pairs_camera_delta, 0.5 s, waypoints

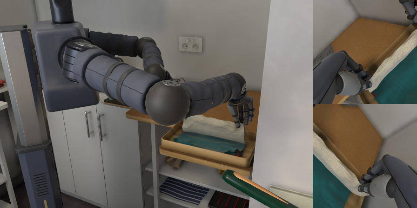R 284 66 1030, 22 87 43, 31 -48 82, 0, tips 14 42 126, 20 54 127, 4 51 126, -13 47 122, -27 49 109. L 115 37 1116, 18 90 39, -71 39 -59, 0, tips 15 -42 125, 21 -54 127, 4 -52 125, -12 -47 122, -28 -49 109. Base. Camera 1421, -3 -93 -37

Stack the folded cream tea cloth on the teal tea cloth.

R: position x=-12 y=+38 z=-12 rotation rx=-3.3 ry=+3.1 rz=+0.4 thumb thumb_x=+2 thumb_y=+23 thumb_z=-9 index index_x=-1 index_y=-16 index_z=-6 middle middle_x=+1 middle_y=-7 middle_z=-3 ring ring_x=+0 ring_y=+0 ring_z=+0 little little_x=-1 little_y=+0 little_z=+0 | L: position x=-12 y=+39 z=-12 rotation rx=-4.7 ry=+1.5 rz=-0.1 thumb thumb_x=+2 thumb_y=-20 thumb_z=-8 index index_x=-2 index_y=+13 index_z=-5 middle middle_x=+0 middle_y=+4 middle_z=-2 ring ring_x=+0 ring_y=-1 ring_z=+0 little little_x=+0 little_y=+0 little_z=-1
